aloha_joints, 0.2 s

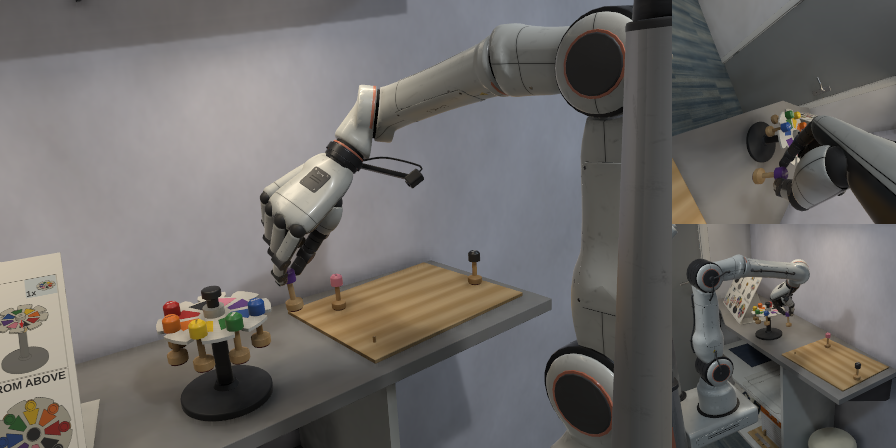R joints 0 -6 109 21 84 -155, 529 155 165, 45 13 -88, -31 95 -2, 4, tips 18 53 176, 22 92 177, 10 64 89, -15 61 79, -31 59 72. Torso joints 375. Base. Camera -257 548 469, 82 -51 -26, -55 -83 -10
[-0.002, -0.104, 1.896, 0.371, 1.466, -2.711, 0.03, 0.018, 0.053, 0.176, 0.022, 0.092, 0.177, 0.010, 0.064, 0.089, -0.015, 0.061, 0.079, -0.031, 0.059, 0.072, 0.375, 0.000, 0.000, 0.000]

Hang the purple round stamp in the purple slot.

[-0.070, -0.105, 1.897, 0.395, 1.444, -2.678, 0.00, 0.019, 0.064, 0.172, 0.023, 0.081, 0.174, 0.010, 0.064, 0.089, -0.015, 0.061, 0.079, -0.031, 0.059, 0.072, 0.375, 0.000, 0.000, 0.000]
